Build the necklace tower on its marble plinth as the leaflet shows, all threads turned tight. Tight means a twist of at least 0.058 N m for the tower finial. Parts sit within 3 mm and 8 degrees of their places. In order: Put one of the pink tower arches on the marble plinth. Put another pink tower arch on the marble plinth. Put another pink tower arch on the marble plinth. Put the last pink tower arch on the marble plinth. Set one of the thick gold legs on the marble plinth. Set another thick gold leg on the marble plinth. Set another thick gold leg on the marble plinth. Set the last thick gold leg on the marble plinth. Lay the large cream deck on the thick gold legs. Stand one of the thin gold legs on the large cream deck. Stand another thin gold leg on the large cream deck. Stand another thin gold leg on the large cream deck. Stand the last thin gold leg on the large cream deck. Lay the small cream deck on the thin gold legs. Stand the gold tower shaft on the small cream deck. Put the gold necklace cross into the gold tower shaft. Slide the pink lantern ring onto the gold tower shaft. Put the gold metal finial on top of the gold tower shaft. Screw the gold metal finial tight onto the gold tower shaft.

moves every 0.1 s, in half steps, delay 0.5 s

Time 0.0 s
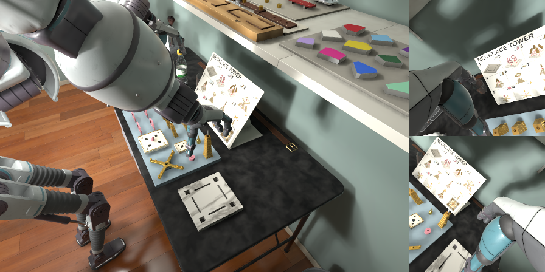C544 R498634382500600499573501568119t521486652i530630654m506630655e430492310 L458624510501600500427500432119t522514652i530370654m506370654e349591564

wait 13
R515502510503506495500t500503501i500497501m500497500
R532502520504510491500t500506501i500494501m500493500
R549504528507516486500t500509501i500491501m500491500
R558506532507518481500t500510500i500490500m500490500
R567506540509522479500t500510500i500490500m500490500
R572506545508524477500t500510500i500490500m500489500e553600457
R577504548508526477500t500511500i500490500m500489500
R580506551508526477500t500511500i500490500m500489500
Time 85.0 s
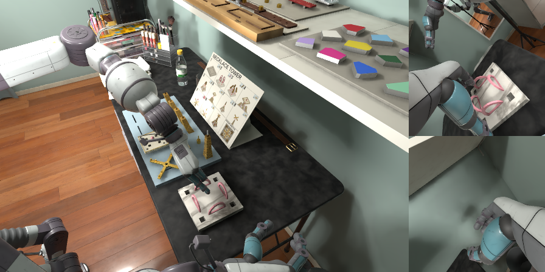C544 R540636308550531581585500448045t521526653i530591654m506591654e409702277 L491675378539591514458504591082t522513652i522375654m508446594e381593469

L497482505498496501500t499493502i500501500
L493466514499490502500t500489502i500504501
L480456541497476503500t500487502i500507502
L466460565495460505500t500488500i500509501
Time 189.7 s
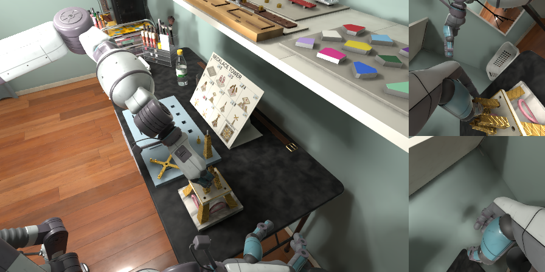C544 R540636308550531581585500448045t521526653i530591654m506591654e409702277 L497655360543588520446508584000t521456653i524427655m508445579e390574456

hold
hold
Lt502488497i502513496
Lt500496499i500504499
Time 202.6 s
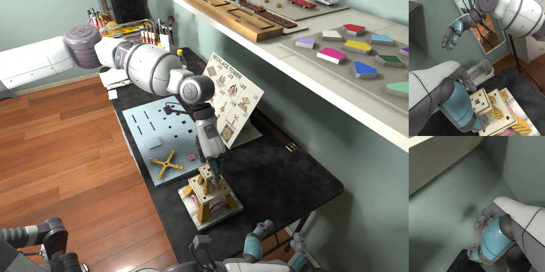C544 R540636308550531581585500448045t521526653i530591654m506591654e409701277 L500652368500600498455502589040t521483653i521399654m509446591e395586451

L489494575513496465500m500500499e439470566
L490510579515496465500t500501500i500499500m499500500e436474563
L492516577515496465500t500499500i500501500m499500500e438474556
L492516577517496462500t501494499i501505499m500500499e441470549
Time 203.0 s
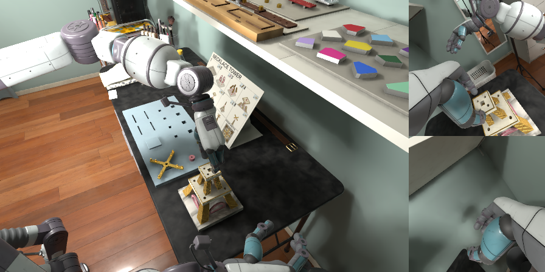C544 R540636308550531581585500448045t521526653i530591654m506591654e409701277 L500643371503600500454501589026t521474653i522408654m509446593e393581453

L492514577517496462500t500499500i500499500m501500500e443466542
L490520577517496464500t500499500i499500500e446478539
L491522575517496464500t499502501i499499501m500500501e447506543
Re500498500 L491530573516496467500t500502500e445574556
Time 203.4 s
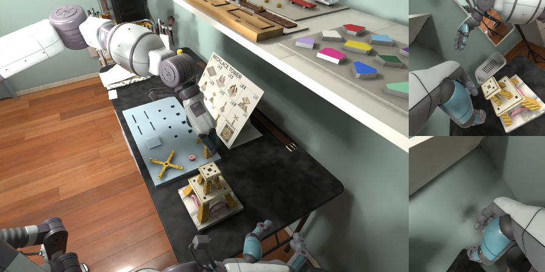C544 R540636309549531581585500448045t521526653i530591654m506591654e409701277 L499640385525596510452504588024t521472653i522411654m508446592e382574465

L492550570516496467500i500501500e444632561
L494574570516496469500e444664552
L494598555514498474500e451662534
L497608536510498483500
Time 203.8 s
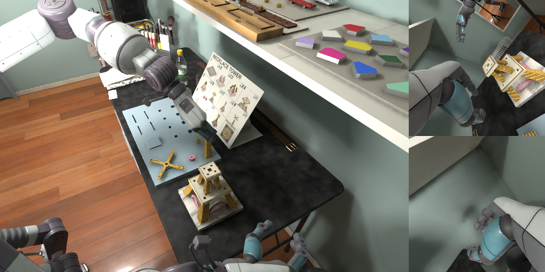C544 R540636308550531581585500448045t521526653i530591654m506591654e409701277 L499643403551583522451507587021t522470653i522411654m509446592e368569477

L500594516506498490500
L502570506
L501538502
hold
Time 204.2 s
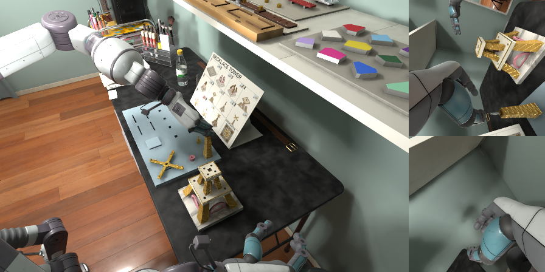C544 R540636309549531581585500448045t521526653i530591654m506591654e409701277 L498654417567567531450509586023t521472653i522412655m509446593e357596487

L500502500
hold
hold
L499514498
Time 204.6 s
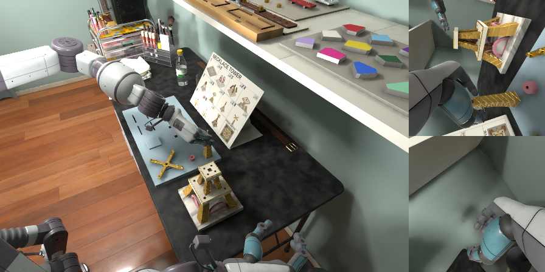C544 R540636308550531581585500448045t521526653i530591654m506591654e409701277 L498669420570563534450509586023t522472653i522412655m509446593e355611487

L499526498t500499500i500501500
L499536498
L502532499t500496499i500504499m500500499
L500522500t500499500i500501500m500499500
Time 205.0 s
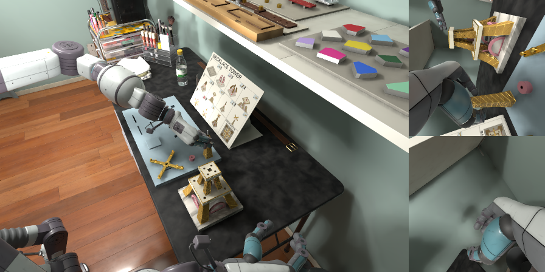C544 R540636308550531581585500448045t521526653i530591654m506591654e409701277 L498671420570562534450509586023t522472653i522412655m509446593e355613486

Lt500497500i500503500
Lt500496500i500504500m500500499
Lt500501500i500500501m500500501
Lt499499500i500501500m500500501
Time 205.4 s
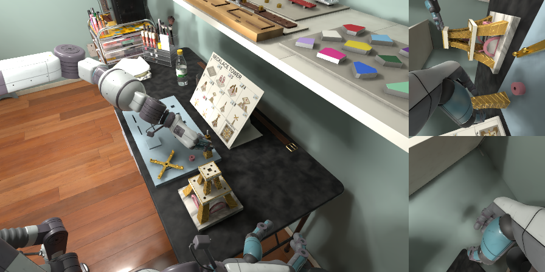C544 R540636308550531581585500448045t521526653i530591654m506591654e409701277 L498677420570562534450509586021t522471653i522414654m509446593e355618485

Lt500497500i501504500
Li501506500
Lt500496500
Li500505500
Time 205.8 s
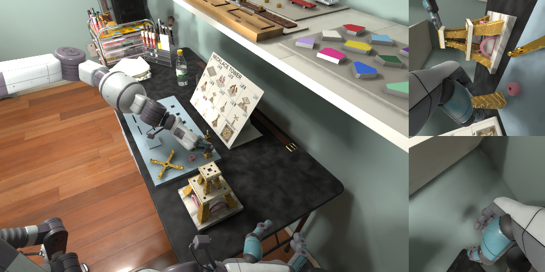C544 R540636308550531581585500448045t521526653i530591654m506591654e409701277 L498678420570562534450509586016t522468653i523417654m509445592e354619485

Lt499497500i500505500
Lt500497500i501505500
Lt500500501i500501500
Lt501496499i501506498m500500499
Lt501489497i501512496m500501496
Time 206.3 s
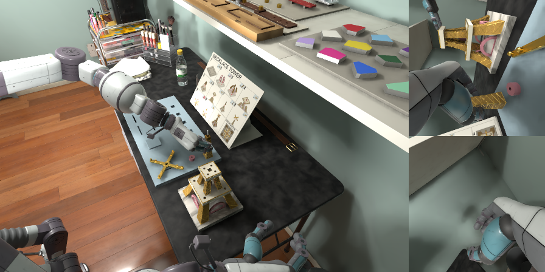C544 R540636308550531581585500448045t521526653i530591654m506591654e409701277 L498678420570562534450509586011t522464653i524421655m509445593e354619485

Lt502484495i503516495
Lm500500496
Lt502484496i503516495m500500496
Lm500500496
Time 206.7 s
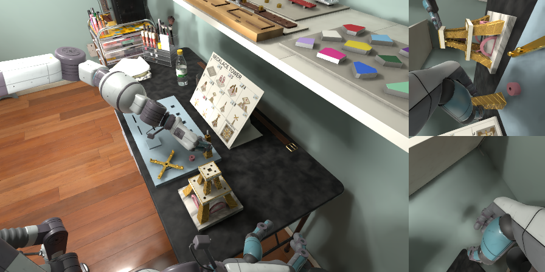C544 R540636308550531581585500448045t521526653i530591654m506591654e409701277 L498678420570562534450509586008t521464653i524424655m509445593e354619485

Lm500500496
hold
Lm500500496
L500496500
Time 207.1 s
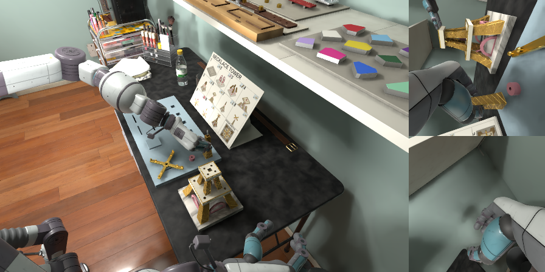C544 R540636308550531581585500448045t521526653i530591654m506591654e409701277 L498678420570562534450509586006t522462653i525426655m509446588e354619485

L500490500m500500496
L500476500
L500464500m500499498
L500444494
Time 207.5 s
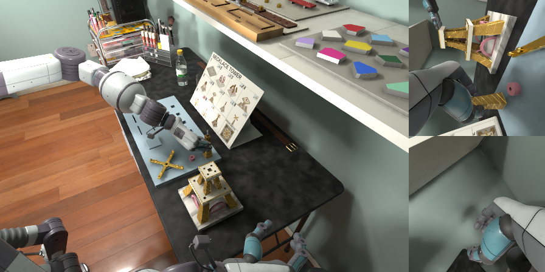C544 R540636308550531581585500448045t521526653i530591654m506591654e409701277 L498678420570562534450509586006t522462653i525426655m509446584e354619485

L502418485e512436505
L503396464e519424501
L501390444e529426492
L501398421e537440484
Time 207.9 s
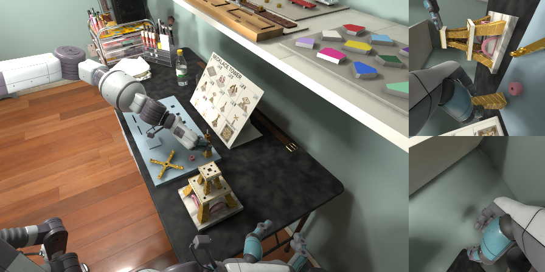C544 R540636308550531581585500448045t521526653i530591654m506591654e409701277 L498675420570562534450509586006t522462653i525426655m509446579e354616486

L504406408e545452475
L503416398e553458467
L504420393e559460459
L503426389e559462457
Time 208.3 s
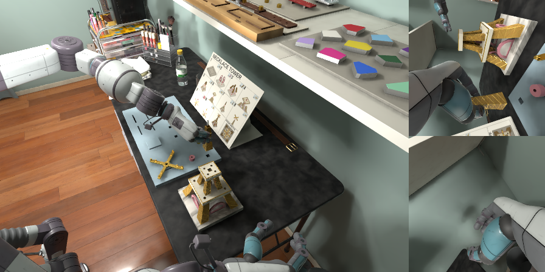C544 R540636309550531581585500448045t521526653i530591654m506591654e409701277 L498658416571562534450509586006t522462653i525426655m509445579e358603486

L503428387e564462447
L502444394e559468449
L503464404e556484448
L502496429e540504462
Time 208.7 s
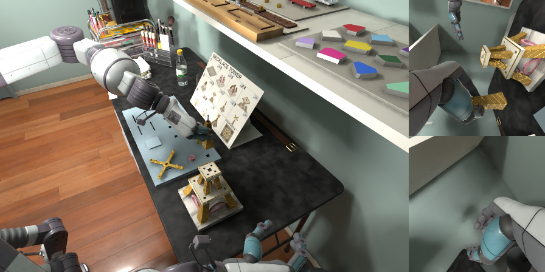C544 R540636308550531581585500448045t521526653i530591654m506591654e409701277 L498642400570562534450509586006t522462653i525426655m509445579e365596482

L501522458e526522474
L500528485e511524489
L499518496e503516497
Le500504500
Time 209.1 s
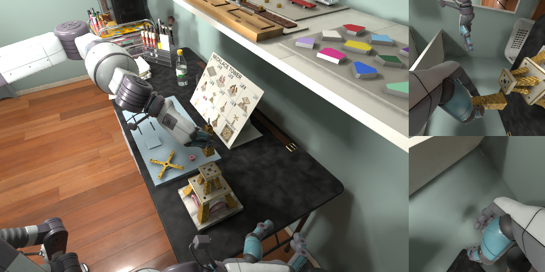C544 R540636308550531581585500448045t521526653i530591654m506591654e409701277 L499628378570562534450509586006t522462653i525426655m509445579e378588472

hold
hold
hold
L502502499498500499500
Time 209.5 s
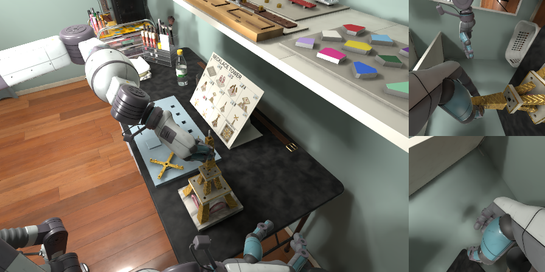C544 R540636308550531581585500448045t521526653i530591654m506591654e409701277 L499630367570563534450509586006t522462653i525426655m509445579e384591466

L504502499
L501504498
L501506498
L499508498
